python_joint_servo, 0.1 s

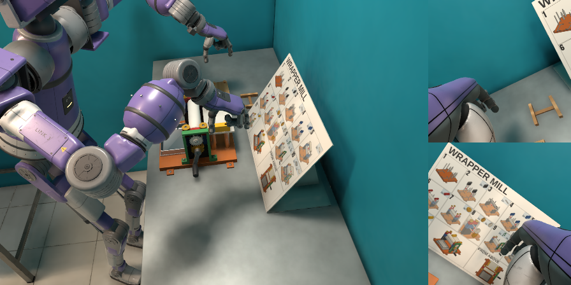R joints 91 25 -65 102 46 -84 47, 544 -1 232, 0 0 -100, 94 34 0, 54, tips 15 0 125, 15 94 126, 6 43 74, -10 41 66. L joints 108 93 -96 130 46 -73 80, 406 405 192, 1 2 -100, -83 -56 -1, 54, tips 15 0 125, 15 -94 126, 6 -43 74, -10 -40 66. Torso joints 466. Base. Camera 724 -669 878, -23 66 -71, 96 25 -7
right.servo_j([1.591, 0.437, -1.133, 1.783, 0.810, -1.465, 0.821])
right.gripper.move(0.054)
right.move_thumb(0.015, 0.000, 0.125)
right.move_index(0.015, 0.094, 0.126)
right.move_middle(0.006, 0.043, 0.074)
right.move_ring(-0.010, 0.041, 0.066)
left.servo_j([1.883, 1.618, -1.683, 2.263, 0.800, -1.273, 1.398])
left.gripper.move(0.054)
left.move_thumb(0.015, 0.000, 0.125)
left.move_index(0.015, -0.094, 0.126)
left.move_middle(0.006, -0.043, 0.074)
left.move_ring(-0.010, -0.040, 0.066)
torso.move(0.466)
base.move(0.000, 0.000, 0.000)

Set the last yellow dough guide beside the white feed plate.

right.servo_j([1.591, 0.436, -1.134, 1.782, 0.810, -1.465, 0.820])
right.move_thumb(0.015, -0.001, 0.125)
right.move_index(0.015, 0.094, 0.125)
left.servo_j([1.880, 1.640, -1.675, 2.252, 0.807, -1.265, 1.382])
left.move_thumb(0.015, 0.001, 0.125)
left.move_index(0.015, -0.093, 0.126)
left.move_middle(0.006, -0.043, 0.073)
